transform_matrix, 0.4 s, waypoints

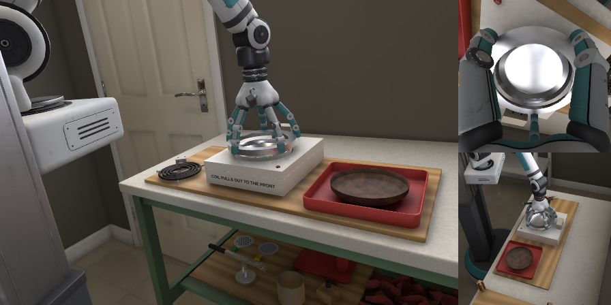R 442 -296 971, 0 0 -100, 72 70 0, 158, tips 0 -94 144, 87 -29 145, 54 73 145, -55 75 145, -89 -30 144. Base. Camera -338 -517 1211, 88 35 -31, 33 -94 -12
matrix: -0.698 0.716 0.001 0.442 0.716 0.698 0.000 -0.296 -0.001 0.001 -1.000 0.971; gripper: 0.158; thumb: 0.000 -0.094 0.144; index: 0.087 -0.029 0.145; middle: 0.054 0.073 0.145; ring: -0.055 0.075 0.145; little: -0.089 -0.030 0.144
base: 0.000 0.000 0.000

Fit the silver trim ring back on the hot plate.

matrix: -0.698 0.716 0.001 0.443 0.716 0.698 0.001 -0.296 0.000 0.001 -1.000 0.953; gripper: 0.154; thumb: 0.000 -0.087 0.146; index: 0.075 -0.025 0.149; middle: 0.048 0.064 0.149; ring: -0.050 0.066 0.148; little: -0.078 -0.027 0.148
